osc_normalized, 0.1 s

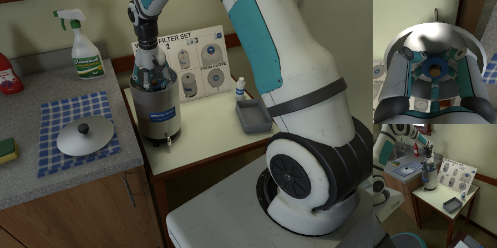R 657 -15 227, 0 0 -100, 90 43 0, 50, tips 0 -32 146, 31 -10 145, 20 27 146, -19 28 146, -31 -11 146. Base. Camera -35 282 741, 62 -38 -69, -55 -84 -4

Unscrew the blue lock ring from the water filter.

[0.000, 0.000, 0.000, 0.000, 0.002, 0.316, 0.55, 0.000, 0.000, 0.000, 0.000, 0.000, 0.000, 0.000, 0.000, 0.000, 0.000, 0.000, 0.000, 0.000, 0.000, 0.000, 0.000, 0.000, 0.000]
